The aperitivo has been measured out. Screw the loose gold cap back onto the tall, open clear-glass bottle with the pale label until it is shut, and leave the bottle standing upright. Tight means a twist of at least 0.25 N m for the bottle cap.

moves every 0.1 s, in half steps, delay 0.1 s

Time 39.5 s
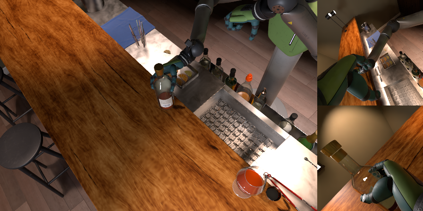C562 R476717380477526406403500524067t514509626i521591627m503590626r487590622l472593608e539708499 L553666403500600499568500426069t515496624i524411625m506411625r490460566l478461559e625676369

R444518467499508502500
R457520472
R469520481500504500500
R481518487
R491514495
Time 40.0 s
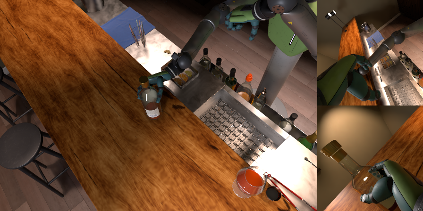C562 R462722371473526407404500528067t514509626i521591627m503590626r487590622l472593608e549716477 L553666403500600500568500426069t515496624i524411625m506411625r490460566l478461559e625676369

R496508499
Rt505538494r499494500
hold
hold
R502502501t502519499i500493501m500493500r500497500
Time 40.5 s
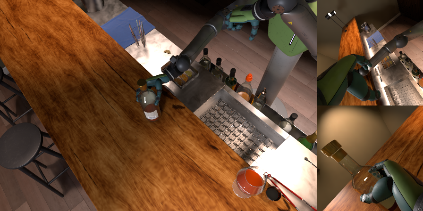C562 R460725371472526407404500529067t514509626i521591627m503590626r487590622l472593608e552719473 L553666403500600500568500426069t515496624i524411625m506411625r490460566l478461559e625676369

Rt499500500i500499500m500500501r501500500
R500500500t499499500i500501500m500501500r501501500l500501500
Rt499499500i500501500m500502500r500502500
Rt500499500i500502500m500502499r500503500
Rt500499501i500502500m500503500r500503500l500503499
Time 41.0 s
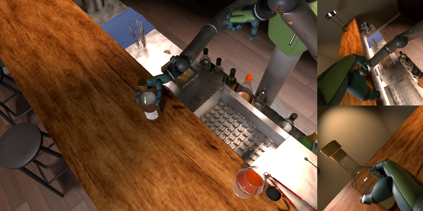C562 R460725371472526407404500529071t514506626i521593627m503592626r487591622l472594607e552719473 L553666403500600500568500426069t515496624i524411625m506411625r490460566l478461559e625676369

Rt500489499i500507499m500511500r500511500l500508496
Rt501486498i500510498m500511500r500512500l500509495
Rt502485496i501511496r500509500l500507496
Rt501493498i500506498m501503499
R502498507t500496499i500503499m501503500r500503500l499505497
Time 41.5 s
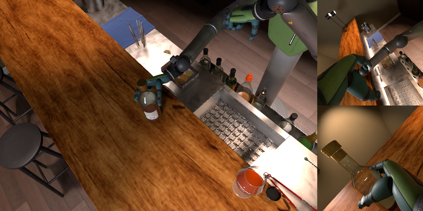C562 R460725371472526407404500529096t515492624i521603625m503603626r487604622l472600605e552719473 L553666403500600500568500426069t515496624i524411625m506411625r490460566l478461559e625676369

R506494519
R509490541m500502500
R517484561
R522480578
R526476588
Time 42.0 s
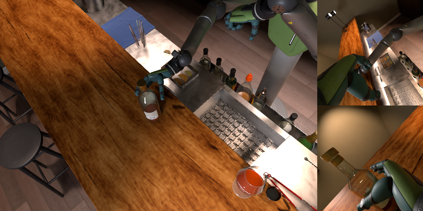C562 R463723378472526408404500529096t515488623i521606624m504606625r487607622l472601604e542713489 L553666403500600500568500426069t515496624i524411625m506411625r490460566l478461559e625676369

R526478583
R522480569
R516484552
R511492534e496484541
R506494519
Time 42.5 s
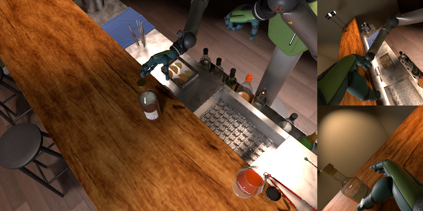C562 R469717398472526408404500529096t515488623i521606624m504606625r487607622l472601604e535707515 L553666403500600500568500426069t515496624i524411625m506411625r490460566l478461559e625676369

R504498508
R499500502
hold
hold
hold
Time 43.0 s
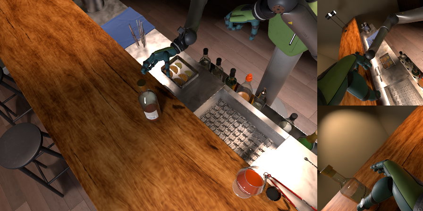C562 R469716401472526407404500529096t515488623i521606624m504606625r487607622l472601604e535706518 L553666403500600500568500426069t515496624i524411625m506411625r490460566l478461559e625676369

hold
hold
hold
hold
hold
